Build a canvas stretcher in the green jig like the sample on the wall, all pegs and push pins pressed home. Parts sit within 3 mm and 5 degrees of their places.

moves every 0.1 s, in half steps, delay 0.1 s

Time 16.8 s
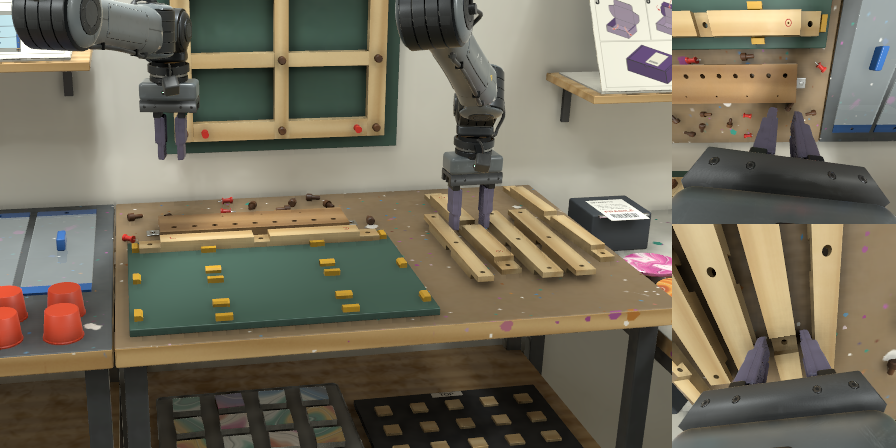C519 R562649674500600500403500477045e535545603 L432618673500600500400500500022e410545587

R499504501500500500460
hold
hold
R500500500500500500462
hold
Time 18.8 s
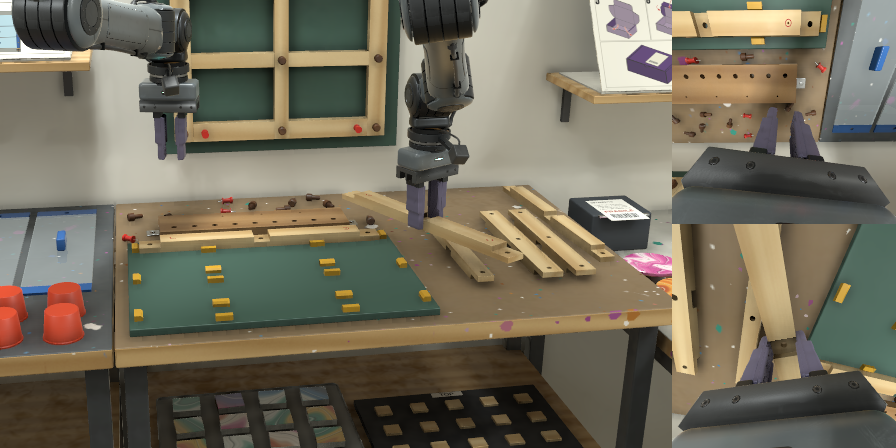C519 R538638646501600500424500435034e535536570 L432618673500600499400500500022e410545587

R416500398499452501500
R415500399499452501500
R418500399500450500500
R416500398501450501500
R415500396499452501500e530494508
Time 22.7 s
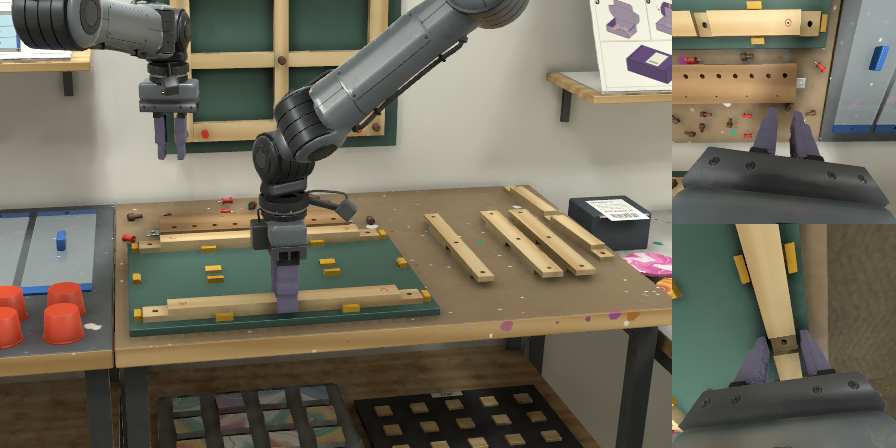C519 R485645583500600500519500402045e546531566 L432618673500600500400500500022e410545587

R560458554500522500500
R583476578500530500500
R593490586500534500500e537468484
R593498586500534500500e520474481
R591500584500534500500e508482482
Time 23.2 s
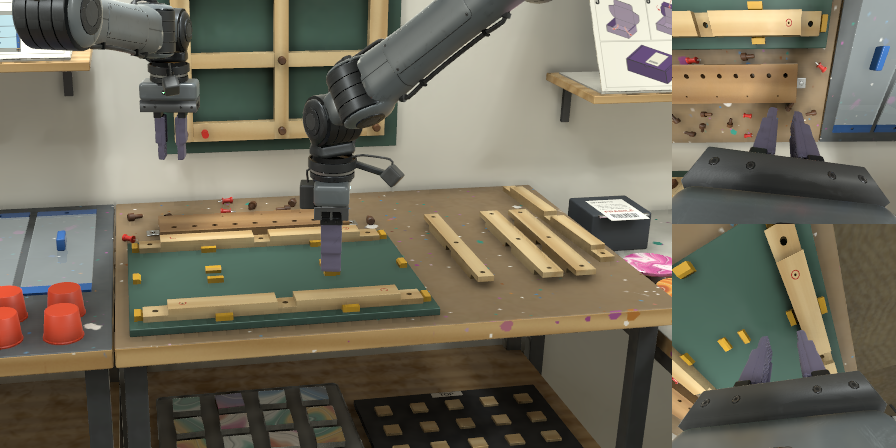C519 R504637600500600500495500400037e559523563 L432618673500600500400500500022e411545587

R593498586500534500500
R593496586500536500500
R593498583500534500500
R591500584500534500500
R593498586500534500500
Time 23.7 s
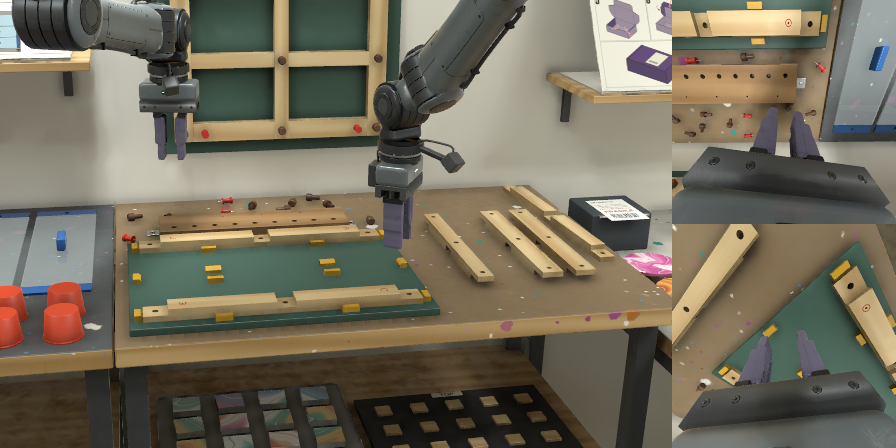C519 R529636623500600500463500407037e557522559 L432618673500600500400500500022e410545587

R593496586500534500500
R593498586500534500500e466546549
R591498584500534500500e473546562
R591498584500534500500e484542573
R594498584501534499500e497538583
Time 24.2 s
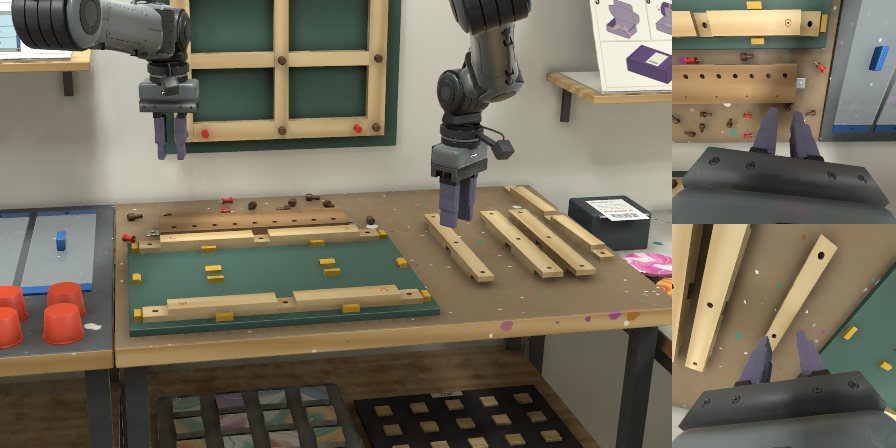C519 R555636646500600500435500424037e548533571 L432618673500600500400500500022e410545587

R593498586501534499500
R593496586499534499500
R593496586499534499500
R593496586500534500500
R591498584500534500500
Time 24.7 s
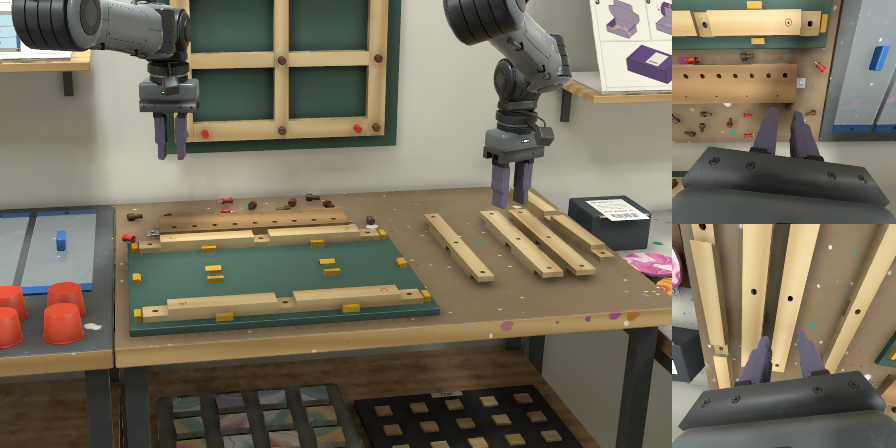C519 R580635669500600500414500449037e551541596 L432618673500600500400500500022e410545587

R593502586501534499500
R580510575500530497500
R561520555499522499500
R536522532500514500500
R515512510
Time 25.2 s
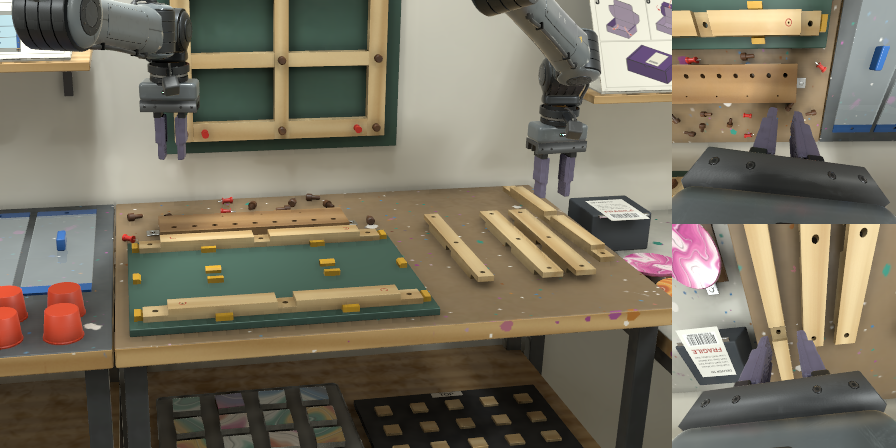C519 R601638689499600500403499474037e562535625 L432618673500600500400500500022e410545587

hold
hold
hold
R501518501
R500536500
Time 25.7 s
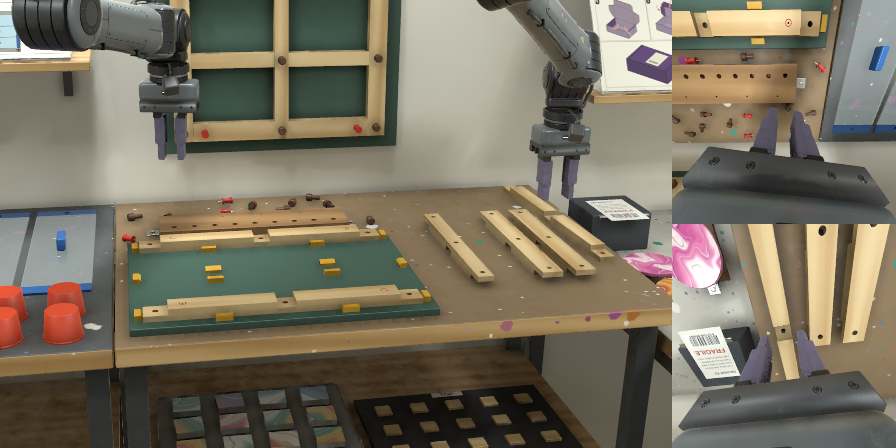C519 R602639689500600500403500475037e563534629 L432618673500600500400500500022e410545587

R500538500
R504534502
R511530503500502497500e499472562
R501524501500502497463e494474558
R490518496500500500500e495482535
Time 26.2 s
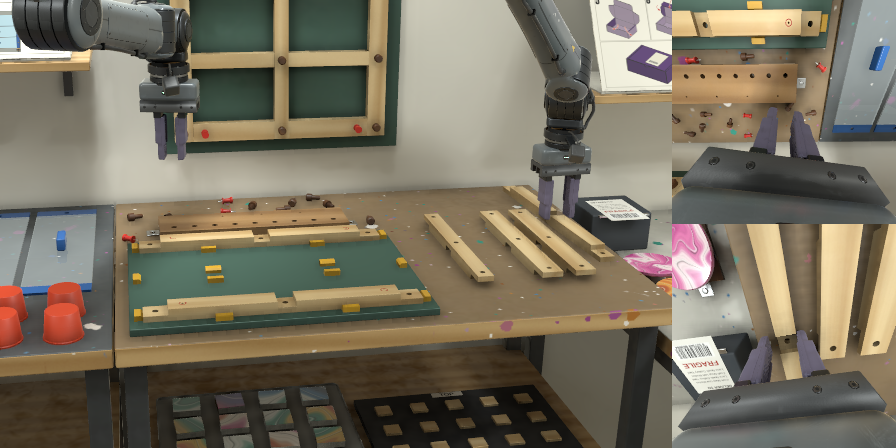C519 R604648689501600500403501476037e564528642 L432618673500600500400500500022e410545587

Re498494513
hold
hold
hold
hold
